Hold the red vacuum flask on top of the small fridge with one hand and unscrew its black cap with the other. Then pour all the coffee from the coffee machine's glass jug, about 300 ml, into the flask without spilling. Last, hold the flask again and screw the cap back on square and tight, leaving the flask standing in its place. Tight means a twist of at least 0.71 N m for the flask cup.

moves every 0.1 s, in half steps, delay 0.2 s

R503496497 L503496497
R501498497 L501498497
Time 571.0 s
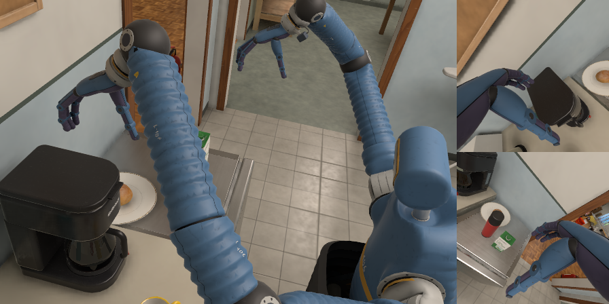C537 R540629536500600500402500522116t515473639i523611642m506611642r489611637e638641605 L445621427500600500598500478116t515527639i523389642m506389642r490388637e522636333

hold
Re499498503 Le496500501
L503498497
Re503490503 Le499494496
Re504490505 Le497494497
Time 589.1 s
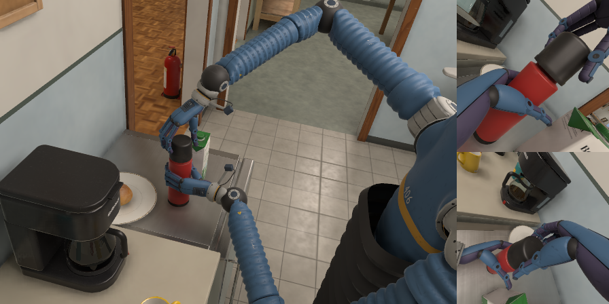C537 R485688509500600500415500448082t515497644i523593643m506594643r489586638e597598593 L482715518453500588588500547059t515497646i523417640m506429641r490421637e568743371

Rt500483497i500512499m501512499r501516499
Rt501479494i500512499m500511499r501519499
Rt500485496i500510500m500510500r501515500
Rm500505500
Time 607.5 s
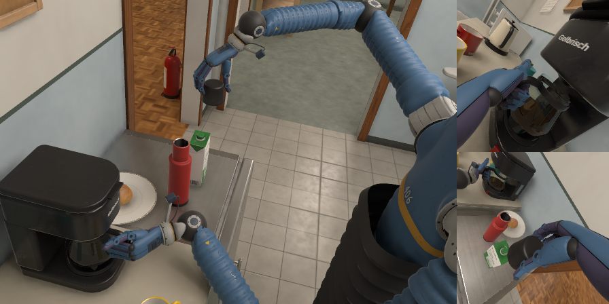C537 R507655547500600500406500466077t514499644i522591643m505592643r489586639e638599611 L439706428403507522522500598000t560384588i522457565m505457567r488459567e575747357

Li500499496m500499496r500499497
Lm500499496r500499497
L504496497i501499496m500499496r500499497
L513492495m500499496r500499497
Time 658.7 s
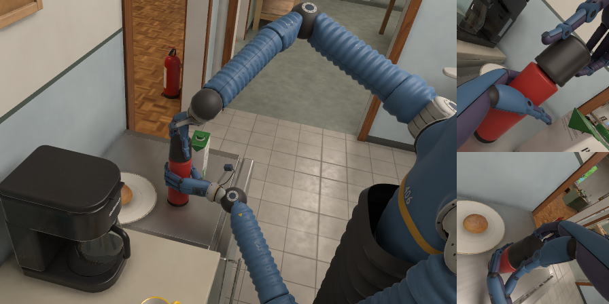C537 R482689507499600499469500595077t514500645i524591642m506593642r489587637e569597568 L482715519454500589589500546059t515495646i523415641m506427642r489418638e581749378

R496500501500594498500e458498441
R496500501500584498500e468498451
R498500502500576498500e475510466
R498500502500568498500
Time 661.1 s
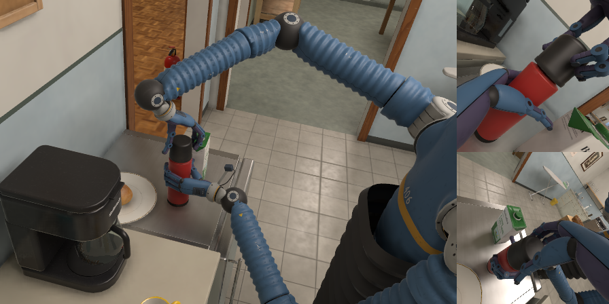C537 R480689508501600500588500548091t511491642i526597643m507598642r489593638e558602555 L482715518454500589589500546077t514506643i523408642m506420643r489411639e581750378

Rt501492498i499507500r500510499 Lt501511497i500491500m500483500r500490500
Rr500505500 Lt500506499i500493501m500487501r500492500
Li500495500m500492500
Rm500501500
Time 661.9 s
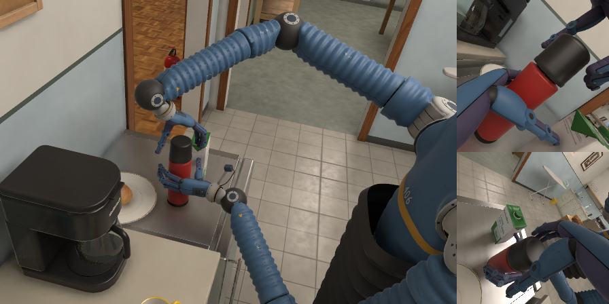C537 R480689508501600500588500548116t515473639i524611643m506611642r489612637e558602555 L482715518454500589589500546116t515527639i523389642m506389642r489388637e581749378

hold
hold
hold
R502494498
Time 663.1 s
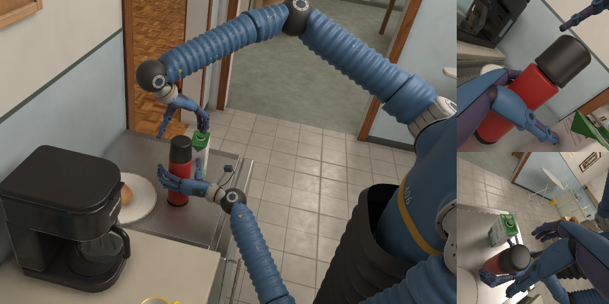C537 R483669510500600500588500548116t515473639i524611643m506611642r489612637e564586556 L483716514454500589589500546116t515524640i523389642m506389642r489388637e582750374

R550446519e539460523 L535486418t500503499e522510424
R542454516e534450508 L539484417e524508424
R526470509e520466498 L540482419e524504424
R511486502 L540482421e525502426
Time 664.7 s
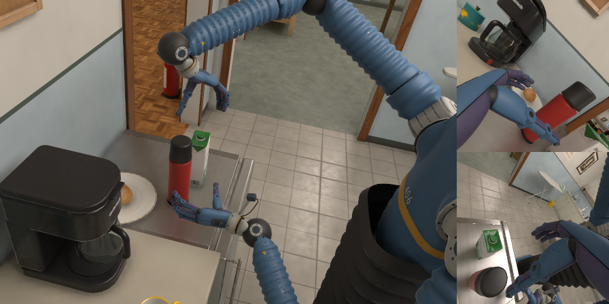C537 R494657515501600500588500548116t515473639i524611643m506611642r489612637e575574561 L498710481454500589589500546116t515527639i523389642m506389642r489388637e592752342

hold
hold
hold
hold
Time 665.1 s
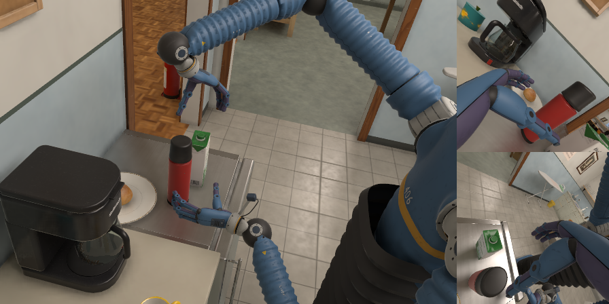C537 R494657515501600500588500548116t515473639i524611643m506611642r489612637e575574561 L498710481454500589589500546116t515527639i523389642m506389642r489388637e592752342

hold
hold
hold
hold
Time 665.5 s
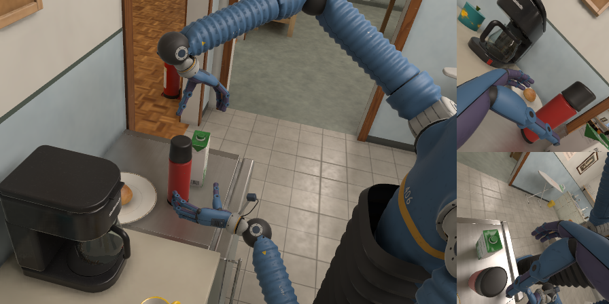C537 R494657515501600500588500548116t515473639i524611643m506611642r489612637e575574561 L498710481454500589589500546116t515527639i523389642m506389642r489388637e592752342

hold
hold
hold
hold
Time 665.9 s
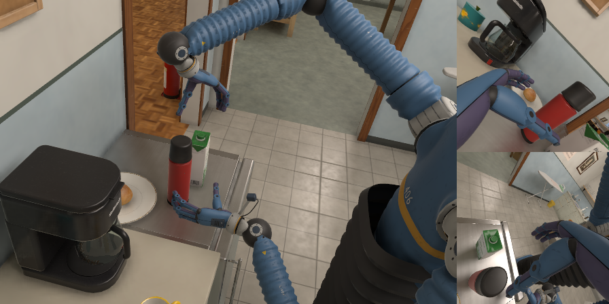C537 R494657515501600500588500548116t515473639i524611643m506611642r489612637e575574561 L498710481454500589589500546116t515527639i523389642m506389642r489388637e592752342

done
